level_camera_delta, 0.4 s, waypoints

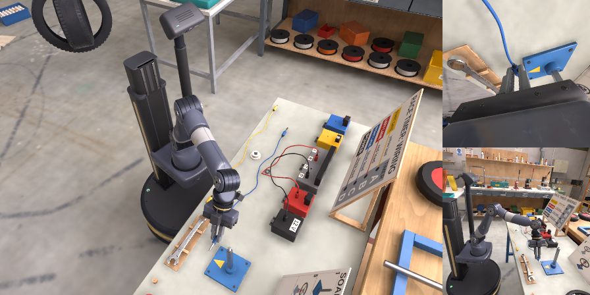R -56 1017 501, -19 89 -42, 87 -5 -49, 12. Base. Camera 1059, -3 74 67, 100 4 0

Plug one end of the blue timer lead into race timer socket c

R562408544515494451488
